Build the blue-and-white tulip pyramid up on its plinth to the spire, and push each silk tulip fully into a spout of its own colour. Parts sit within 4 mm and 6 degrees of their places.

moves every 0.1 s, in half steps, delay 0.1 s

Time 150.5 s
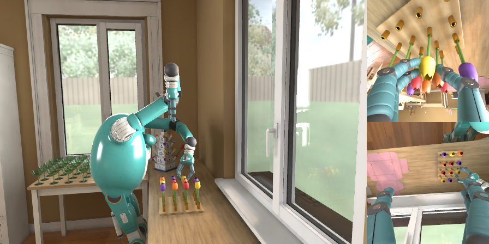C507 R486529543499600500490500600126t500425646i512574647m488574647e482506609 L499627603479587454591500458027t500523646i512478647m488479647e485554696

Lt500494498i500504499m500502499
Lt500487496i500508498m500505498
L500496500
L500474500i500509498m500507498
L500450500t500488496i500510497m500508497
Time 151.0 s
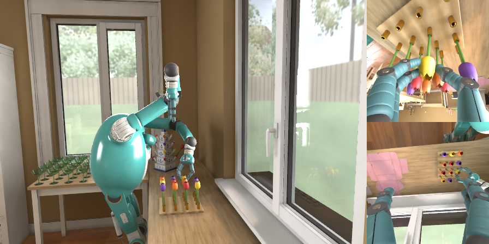C507 R486529543499600500490500600126t500425646i512574647m488574647e482506609 L499626603479587455591500458025t500521645i512479646m488480647e485554696

L501436504501498502500
L500436516504494505500e501448514
L503446549513478510500e499442534
L505458583522462518500e495442555
L506464610526456520500i500511497
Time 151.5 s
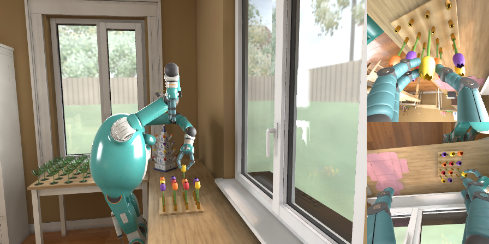C507 R486529543499600500490500600126t500425646i512574647m488574647e482506609 L499611610479588458595508470024t500521645i512479646m488481646e486542701

L509466623526454520500t500486495i500512496m500509497
L508470629525454518500t500485495i500513496m500510497
L507472630525456516500t500484494i500514496m500511497
L508472629524458514500
L508474629523458513500m500511496
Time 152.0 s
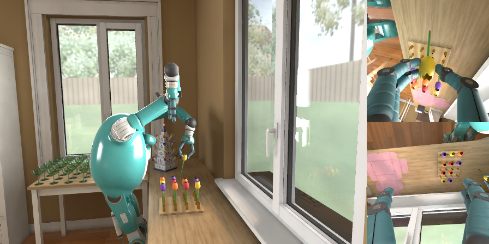C507 R486529543499600500490500600126t500425646i512574647m488574647e482506609 L502602645480593471595526516024t500521645i512479646m488481646e480527723

L507476630524458511500
L507476630523458510500
L508478632522458508500e451466557
L508478632523458507500t500487495i500512496m500508497
L508476629523458507500t500485495i500513496m500510497
